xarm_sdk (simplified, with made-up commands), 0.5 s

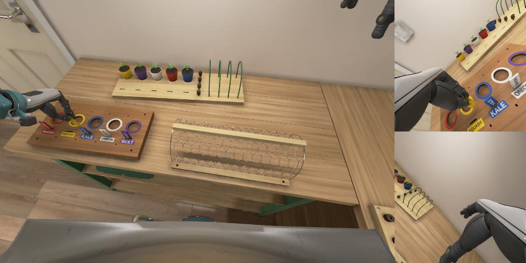R 502 -308 388, 0 0 -100, 100 0 0, 96, tips 15 -12 123, 21 106 124, 4 106 125. L 457 438 102, 6 -1 -100, -99 11 -6, 0, tips 15 -37 125, 24 -51 126, 6 -51 126. Base. Head 2 58. Camera 131 2 543, 53 1 -85, 3 -100 0
right.set_servo_cartesian([501.9, -308.3, 387.9, 180.0, 0.0, 90.0])
right.set_gripper_position(850)
right.move_thumb(15.0, -12.0, 123.1)
right.move_index(21.2, 105.6, 124.3)
right.move_middle(4.0, 106.3, 125.3)
left.set_servo_cartesian([457.5, 438.4, 101.8, -176.4, -0.2, -96.1])
left.set_gripper_position(0)
left.move_thumb(15.4, -36.9, 125.3)
left.move_index(24.3, -50.6, 125.8)
left.move_middle(6.1, -51.2, 126.2)
base.move(0.0, 0.0, 0.0)
head.move(1.5, 58.1)

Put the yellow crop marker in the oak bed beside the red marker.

right.set_servo_cartesian([502.1, -308.4, 387.8, 180.0, 0.0, 90.0])
left.set_servo_cartesian([441.4, 470.6, 102.0, -176.4, -0.2, -96.5])
left.set_gripper_position(4)
left.move_thumb(16.9, -44.1, 123.3)
left.move_index(23.8, -48.6, 125.4)
left.move_middle(5.8, -47.6, 124.5)
